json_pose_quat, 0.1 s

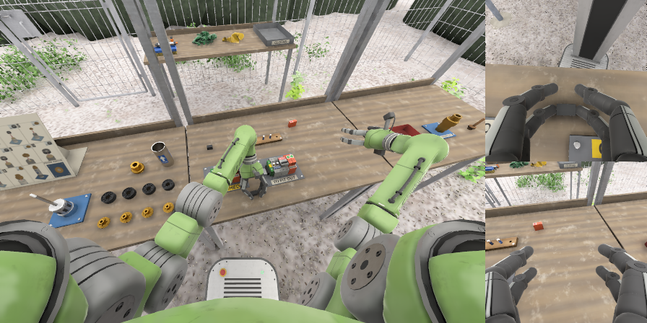R 594 -471 211, 82 7 -57, 9 -100 0, 93, tips 18 -55 147, 18 54 147, -18 54 147, -18 -55 146. L 411 -55 31, -55 -16 -82, -27 96 -1, 23, tips 18 19 146, 18 -20 146, -18 -21 147, -18 22 146. Base. Head 0 54. Camera 106 -2 700, 58 0 -81, 0 -100 0
{"right": {"position": [0.594, -0.471, 0.211], "rotation": [0.021, -0.886, -0.040, -0.461], "gripper": 0.093, "thumb": [0.018, -0.055, 0.147], "index": [0.018, 0.054, 0.147], "middle": [-0.018, 0.054, 0.147], "ring": [-0.018, -0.055, 0.146]}, "left": {"position": [0.411, -0.055, 0.031], "rotation": [0.296, 0.130, -0.945, 0.044], "gripper": 0.023, "thumb": [0.018, 0.019, 0.146], "index": [0.018, -0.020, 0.146], "middle": [-0.018, -0.021, 0.147], "ring": [-0.018, 0.022, 0.146]}, "base": [0.000, 0.000, 0.000], "head": [-0.001, 0.950]}

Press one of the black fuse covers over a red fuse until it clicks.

{"right": {"gripper": 0.094, "index": [0.018, 0.055, 0.146], "middle": [-0.018, 0.055, 0.147], "ring": [-0.018, -0.056, 0.147]}, "left": {"position": [0.411, -0.055, 0.042], "gripper": 0.011, "thumb": [0.019, 0.019, 0.146], "index": [0.018, -0.020, 0.147], "middle": [-0.018, -0.019, 0.147], "ring": [-0.018, 0.019, 0.146]}}
